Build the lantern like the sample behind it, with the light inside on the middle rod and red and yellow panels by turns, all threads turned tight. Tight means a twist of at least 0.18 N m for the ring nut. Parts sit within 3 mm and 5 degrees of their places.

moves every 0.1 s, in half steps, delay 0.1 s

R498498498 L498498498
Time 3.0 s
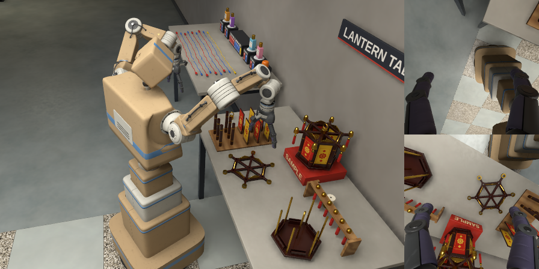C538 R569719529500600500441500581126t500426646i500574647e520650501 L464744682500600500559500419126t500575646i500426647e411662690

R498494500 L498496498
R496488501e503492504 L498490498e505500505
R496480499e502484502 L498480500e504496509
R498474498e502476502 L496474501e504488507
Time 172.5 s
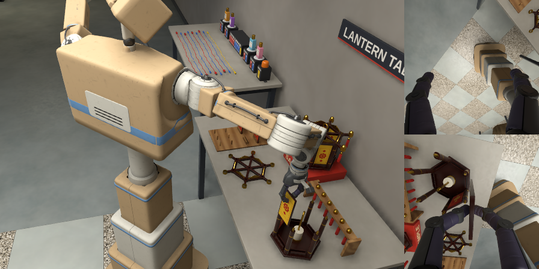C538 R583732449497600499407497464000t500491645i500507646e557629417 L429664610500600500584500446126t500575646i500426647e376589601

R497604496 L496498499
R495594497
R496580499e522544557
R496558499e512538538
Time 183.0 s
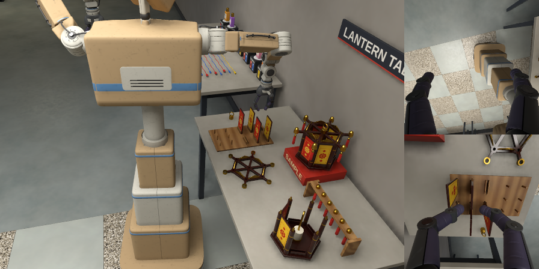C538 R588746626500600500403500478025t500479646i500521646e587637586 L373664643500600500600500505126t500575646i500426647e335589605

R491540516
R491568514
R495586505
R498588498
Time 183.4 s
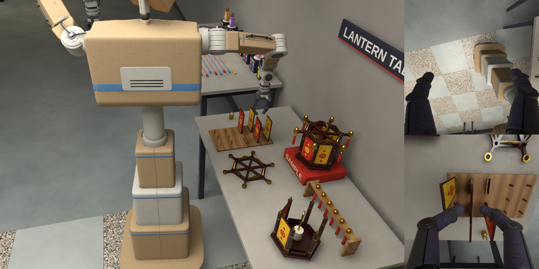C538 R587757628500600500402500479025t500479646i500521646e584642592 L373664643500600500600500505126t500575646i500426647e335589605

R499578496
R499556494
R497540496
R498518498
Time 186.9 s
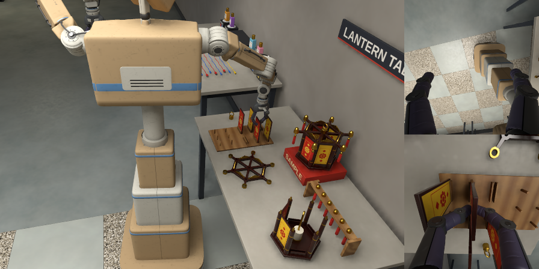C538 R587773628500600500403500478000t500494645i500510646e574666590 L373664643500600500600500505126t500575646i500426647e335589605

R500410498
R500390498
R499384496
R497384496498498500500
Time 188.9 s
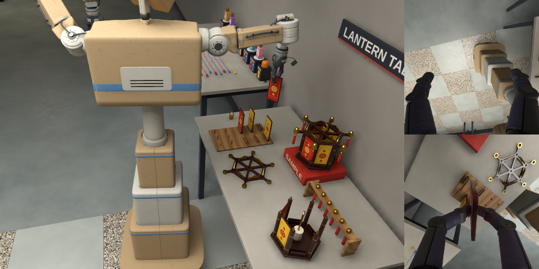C538 R600703625498600498435498424000t500494645i500510646e588619577 L373664643500600500600500505126t500575646i500426647e335589605

hold
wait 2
R496496493
R496496491
hold
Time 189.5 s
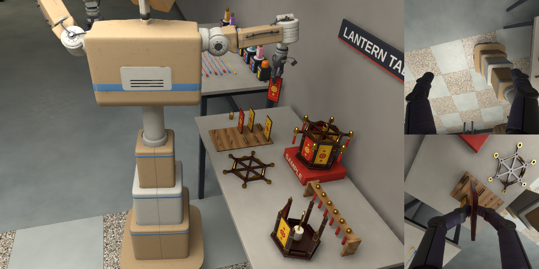C538 R600703625498600498435498424000t500494645i500510646e588619577 L373664643500600500600500505126t500575646i500426647e335589605

hold
hold
B499500499
B494498494
B485494486
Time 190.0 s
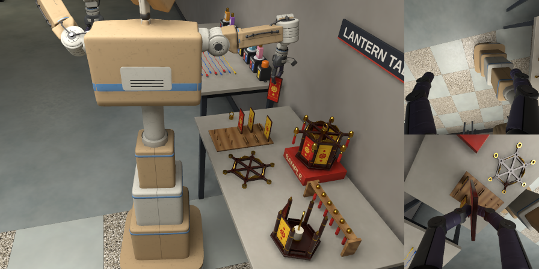C538 R600703625498600498435498424000t500494645i500510646e588619576 L373664643500600500600500505126t500575646i500426647e335589605

B474490475
B464487465
B455485457
B448482451
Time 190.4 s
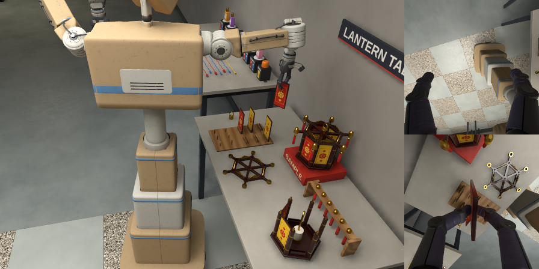C538 R608703606499600498430498429000t500494645i500510646e593619557 L382664638500600499600500498126t500575646i500426647e342588602

B440480444
B437479441
B436479439
B435479437
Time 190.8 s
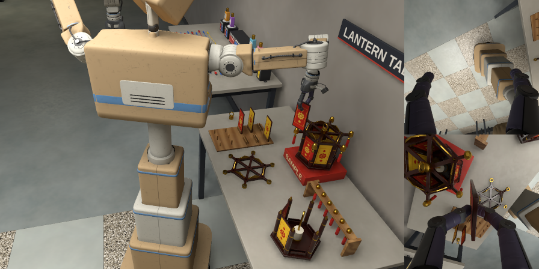C538 R622703557498600499420498440000t500494645i500510646e600619512 L404664623500600500599500483126t500575646i500426647e358588595

B438480441
B441480444
B446482449
B454484456
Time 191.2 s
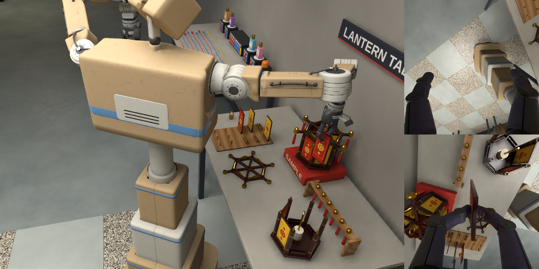C538 R627703501498600499411498455000t500494645i500510646e598619460 L424664604500600500594500466126t500575646i500426647e375589584

B463487465
B474491475
B484494484
hold
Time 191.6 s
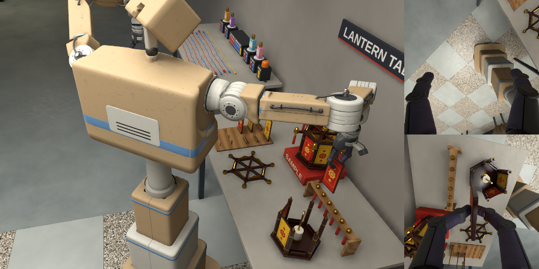C538 R626703465498600500406498465000t500494645i500510646e593619429 L435664589500600500590500456126t500575646i500426647e384589576

Rt500518490i500470483
hold
hold
hold
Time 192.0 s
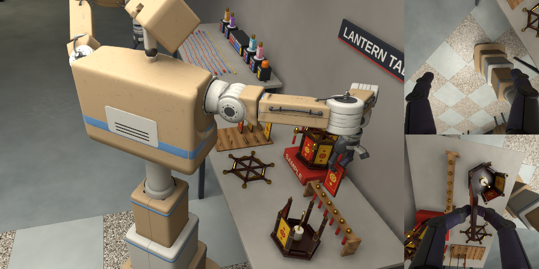C538 R626703463498600499406498466000t500494645i500510646e593619426 L437664590500600500589500455126t500575646i500426647e385589575

hold
hold
hold
hold
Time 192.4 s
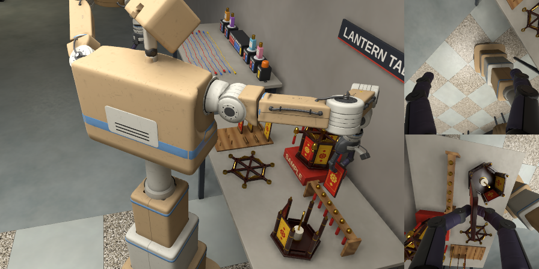C538 R626703462498600499406498466000t500494645i500510646e593619426 L437664589500600500589500455126t500575646i500426647e385589575

hold
R489498488500492500500
R481502477500484500500
R470506465500476500500
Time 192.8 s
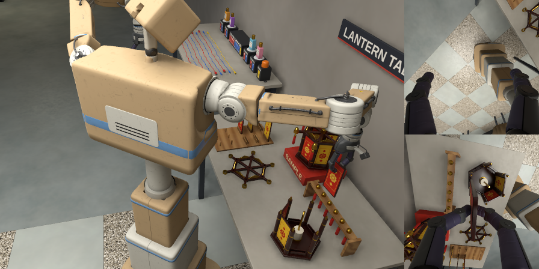C538 R625703462498600499407498464000t500494645i500510646e592618426 L437664589500600500589500455126t500575646i500426647e385589575

R462510457500468500500
R460510453500464500500
R458512454500462500500
R460512453500464500500
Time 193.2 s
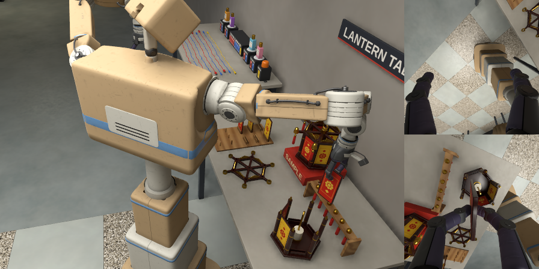C538 R619706455498600498417498445000t500494645i500510646e588610420 L437664589500600500590500455126t500575646i500426647e385589575

R459512451500462502500
R459512451500462502500
R460512453500462500500
R462516457500462500500
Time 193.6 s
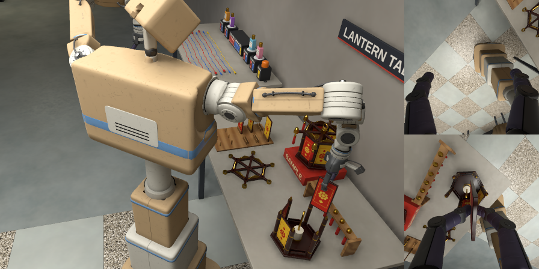C538 R611709445498600498434497425000t500494645i500510646e583603416 L437664589500600500589500455126t500575646i500426647e385589575

R468520462500462500500
R473526469500462500500
R476532472500462500500
R481538479500464500500
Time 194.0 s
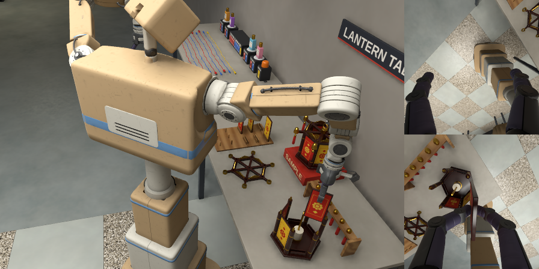C538 R605714437499600497458497410000t500494645i500510646e581600414 L437664589500600500589500455126t500575646i500426647e385589575

R487538486498466500500
R492534491498472500500
R495524495500480500500
R496512499
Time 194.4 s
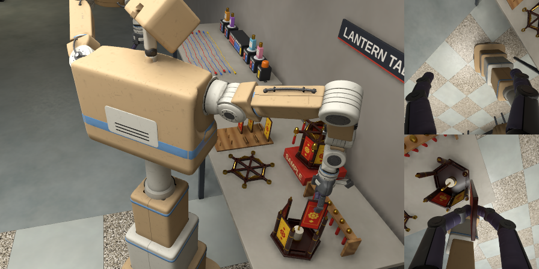C538 R603722434499600496480496402000t500494645i500510646e583604415 L437664589500600500589500455126t500575646i500426647e385589575

hold
hold
hold
hold
hold
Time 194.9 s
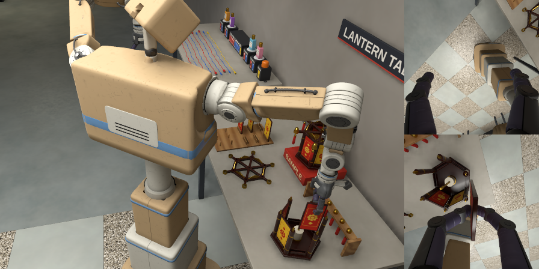C538 R602724434499600497484496401000t500494645i500510646e584606416 L437664589500600500589500455126t500575646i500426647e385589575

R500496500
hold
hold
hold
R498522498
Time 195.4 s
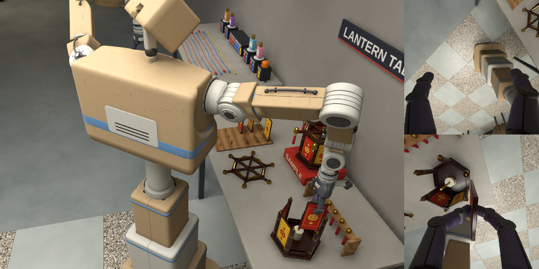C538 R603724434499600496484496401000t500494645i500510646e584606416 L437664589500600500589500455126t500575646i500426647e385589575

R497550496
R497578496
R498592498
R496600499
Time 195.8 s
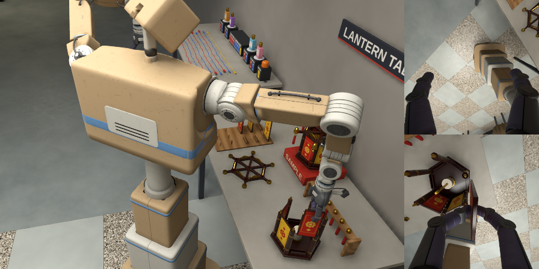C538 R603737434499600497484496401000t500494645i500510646e587614417 L437664589500600500589500455126t500575646i500426647e385589575

R496602499
R496592499
R496574499
R496556499
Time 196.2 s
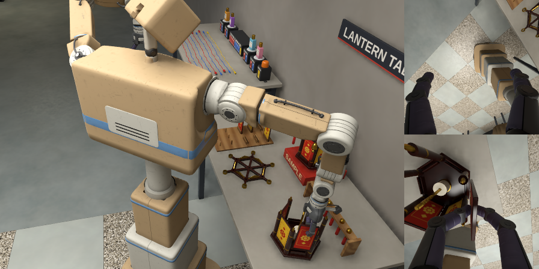C538 R603757434498600496484496401000t500494645i500510646e591632422 L437664589500600500589500455126t500575646i500426647e385589575

R498538498
R498518498
hold
hold
